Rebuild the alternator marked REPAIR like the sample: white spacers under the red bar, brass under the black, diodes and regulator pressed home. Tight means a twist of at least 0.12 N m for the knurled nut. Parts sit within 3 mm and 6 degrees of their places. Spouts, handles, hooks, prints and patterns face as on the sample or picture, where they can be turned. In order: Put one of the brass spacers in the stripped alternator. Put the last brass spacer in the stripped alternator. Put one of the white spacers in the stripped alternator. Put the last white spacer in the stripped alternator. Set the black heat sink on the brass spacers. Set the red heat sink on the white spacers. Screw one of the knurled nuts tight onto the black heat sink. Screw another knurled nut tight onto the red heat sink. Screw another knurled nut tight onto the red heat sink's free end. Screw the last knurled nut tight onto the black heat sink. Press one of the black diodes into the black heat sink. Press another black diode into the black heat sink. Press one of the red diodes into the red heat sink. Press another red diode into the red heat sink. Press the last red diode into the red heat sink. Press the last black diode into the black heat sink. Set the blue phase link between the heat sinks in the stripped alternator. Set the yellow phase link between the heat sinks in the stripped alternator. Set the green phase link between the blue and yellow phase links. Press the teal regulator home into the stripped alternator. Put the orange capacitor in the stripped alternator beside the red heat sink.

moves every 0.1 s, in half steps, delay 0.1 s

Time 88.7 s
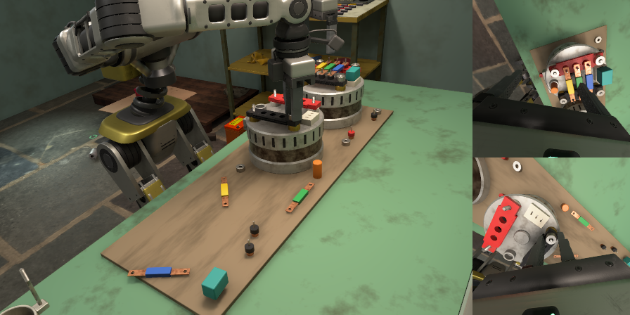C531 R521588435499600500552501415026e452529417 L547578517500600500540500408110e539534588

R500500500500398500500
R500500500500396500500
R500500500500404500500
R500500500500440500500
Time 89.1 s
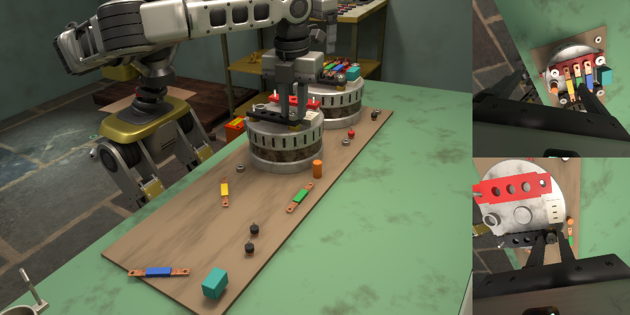C531 R521588435499600500595501470026e452532416 L547578517500600500540500408110e539534588

R500500500500478500500
hold
R500500500500500500488
hold
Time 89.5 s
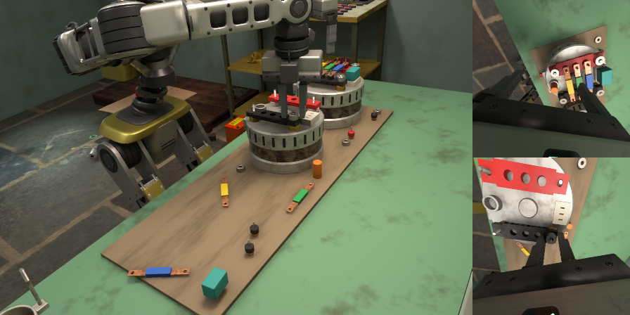C531 R521588435499600500597501474019e452532416 L547578517500600500540500408110e539534588

R500500500
hold
R500500500500500500493
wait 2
R500500500500544500504e499492502
R500500500500586500500
R500500500500602500500
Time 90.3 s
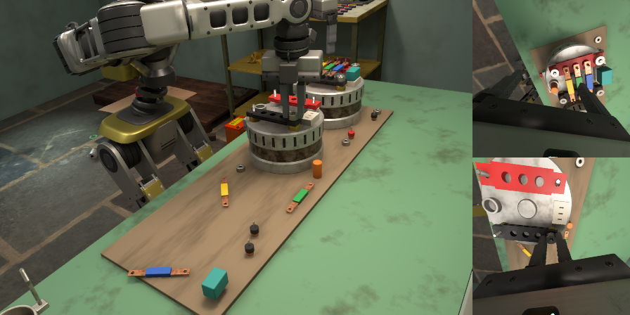C531 R521588435499600500588501453019e452531416 L547578517500600500540500408110e539533588

R500500500500602500500
R500500500500602500500e498482506
R500500500500602500500
R500500500500604500500
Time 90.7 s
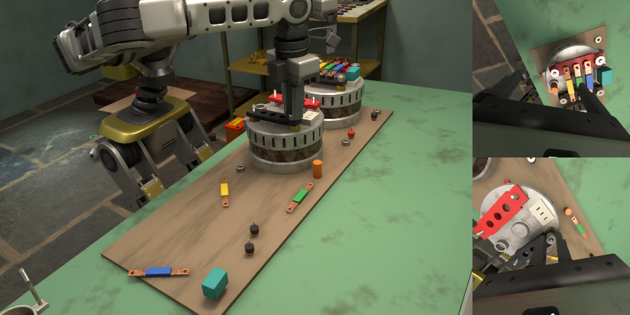C531 R521588435499600500532501405019e452528417 L547578517500600500540500408110e539533588

R500500500500604500500
R500500500500604500500
R501500498500596500500
R501500498500562500500
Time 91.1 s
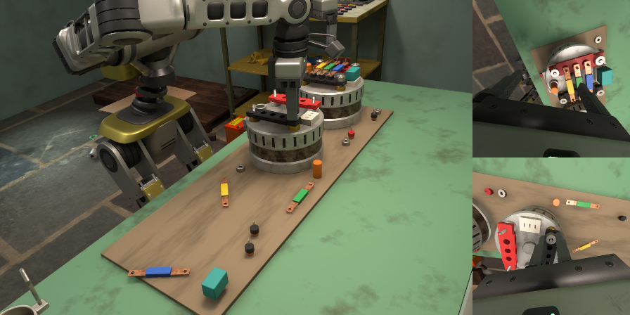C531 R521588435500600501452501412019e451526418 L547578517500600500540500408110e539533588

R500500500500526500500
R500500500
hold
R500500500500502500510 L500498500
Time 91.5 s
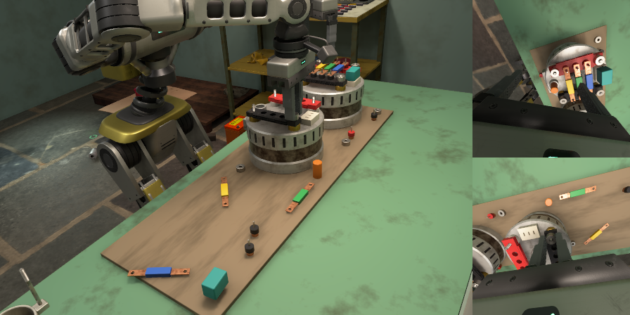C531 R521588435500600501443501418019e451525418 L547578517500600500540500408110e539533588

R500500500500502500506 L501488493500498500500
R500498500 L501478483500490500492
R500484500 L505484463500464500500
R500468497 L507498444500436500489
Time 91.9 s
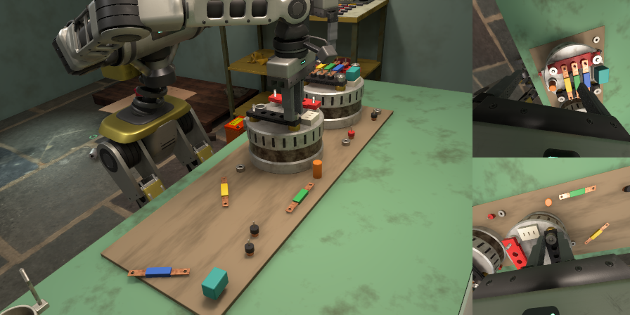C531 R521588435500600501442501419025e451525418 L547575515500600500546500411102e540531584

R492460488 L508508434500422500500
R480462474 L509512432500420500492e508478437
R464472452e461482478 L509512432500418500500e504478436
R451486434500500500503 L507512431498418499491e504484436
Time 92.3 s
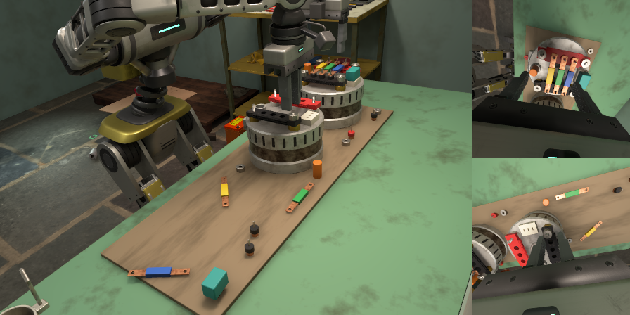C531 R517579430500600501442501418025e446521416 L550577499499600500591501457086e542527570

R444494423 L507514431498418499500e502488434
R442494419 L509512432500418500492
R439494419 L509512432500416500500
R439494419 L506512433500416500492
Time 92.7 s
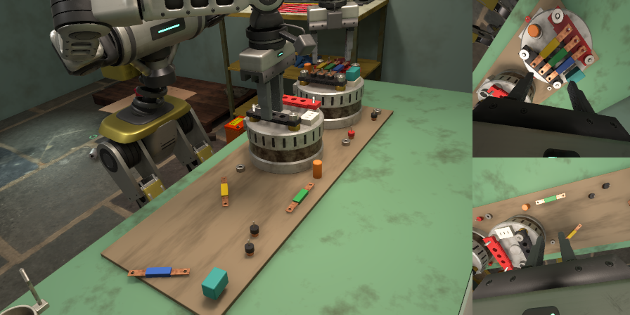C531 R506578415500600501442501419028e432522408 L551579485499600500599501510069e542525555

R441494418 L507512431498418499500
R442494419499500502503 L509512432498418499491
R444494423 L508516434500418500500
R448496431 L508520437500418500492e480504429
